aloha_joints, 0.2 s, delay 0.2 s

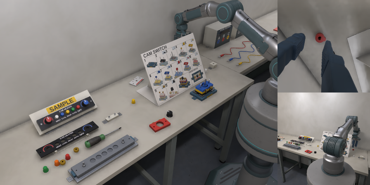R joints -3 64 55 2 65 -58, 745 45 62, -7 3 -100, -86 50 8, 40. Torso joints 169. Base. Camera -534 1135 956, 69 -41 -59, -51 -86 0
[-0.052, 1.114, 0.958, 0.035, 1.135, -1.008, 0.44, 0.169, 0.000, 0.000, 0.000]

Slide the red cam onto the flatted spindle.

[-0.053, 1.126, 1.016, 0.045, 1.062, -1.004, 0.44, 0.169, 0.000, 0.000, 0.000]
